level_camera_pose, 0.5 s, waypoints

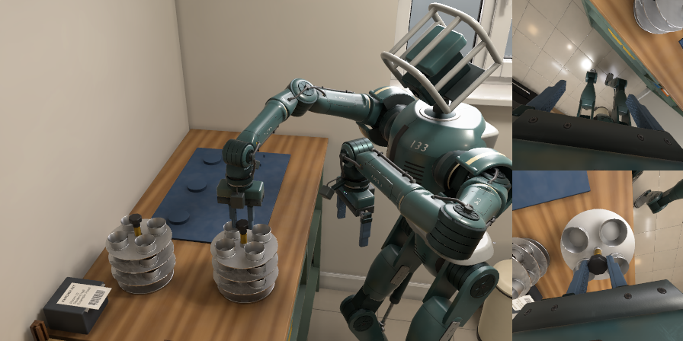R -64 813 1102, 0 100 1, 98 0 -19, 32. L 207 786 1037, 0 100 0, -30 0 95, 110. Base. Camera 1021, -2 51 86, 100 4 0
R484703525500600501598500481032 L552697509500600500470500595110 B500500500

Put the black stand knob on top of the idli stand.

R484704526499600502598501481046
